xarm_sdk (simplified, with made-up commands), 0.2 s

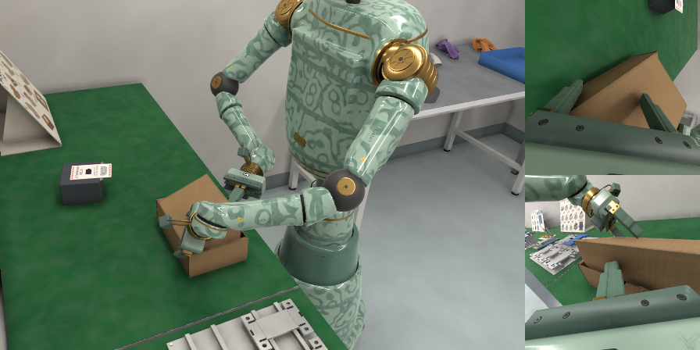R 380 40 98, 78 61 -17, 61 -79 -1, 0. L 527 85 81, 4 -70 -72, -55 -61 57, 96. Base. Camera 869 977 880, -45 -71 -54, -87 49 7
right.set_servo_cartesian([380.0, 40.0, 98.2, -177.1, -80.4, 35.1])
right.set_gripper_position(0)
left.set_servo_cartesian([527.4, 84.6, 80.7, 141.6, -24.1, -24.1])
left.set_gripper_position(741)
base.move(0.0, 0.0, 0.0)

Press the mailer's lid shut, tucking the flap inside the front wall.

right.set_servo_cartesian([375.1, 38.7, 98.9, -176.9, -80.2, 34.5])
left.set_servo_cartesian([525.8, 84.9, 69.3, 141.6, -24.0, -24.1])
left.set_gripper_position(739)
